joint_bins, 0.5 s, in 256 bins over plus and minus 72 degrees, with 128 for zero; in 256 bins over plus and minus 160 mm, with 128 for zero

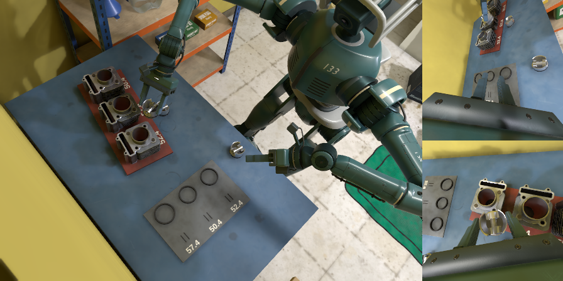R joints 97 49 -101 96 -97 50 21, 593 -188 952, 50 30 -81, 49 -87 -2, 56. L joints 116 74 -118 139 -117 32 -24, 421 146 1003, 58 -58 -57, -70 0 -71, 22. Torso joints 349. Base. Camera 834 380 1866, -34 -35 -87, -85 51 13

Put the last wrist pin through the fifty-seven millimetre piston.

129 131 126 122 109 137 166 108 128 128 128 128 128 128 128 52 128 128 128 128
